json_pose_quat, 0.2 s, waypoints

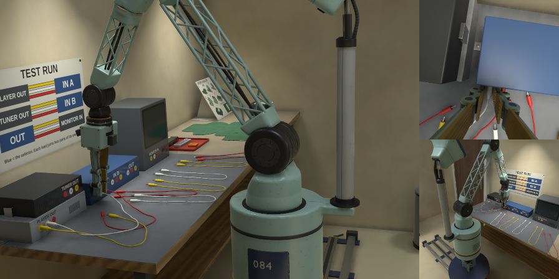R -28 -642 859, -1 -10 -99, -100 2 0, 22. Base. Camera 1545 311 1434, -92 -31 -23, -31 95 -5
{"arm": {"position": [-0.028, -0.642, 0.859], "rotation": [0.038, 0.699, -0.713, 0.035], "gripper": 0.022}, "base": [0.000, 0.000, 0.000]}

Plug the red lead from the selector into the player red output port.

{"arm": {"position": [-0.015, -0.629, 0.890], "rotation": [0.037, 0.699, -0.713, 0.035], "gripper": 0.026}, "base": [-0.001, 0.000, 0.000]}
